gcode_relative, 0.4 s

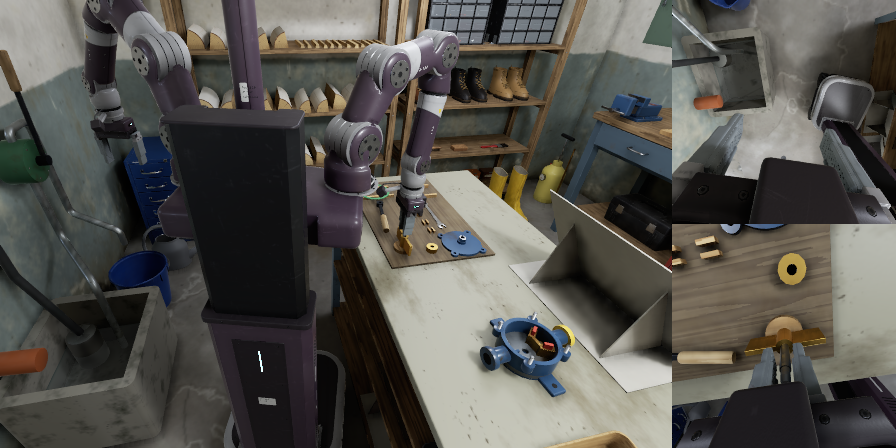R 214 -360 89, 0 0 -100, -96 -29 0, 22. L 239 499 263, 0 0 -100, 0 -100 0, 94. Base. Camera -704 -206 716, 82 6 -56, 8 -100 2

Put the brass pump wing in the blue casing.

T1 G91 G1 X-0.3 Y-1.0 Z-0.1
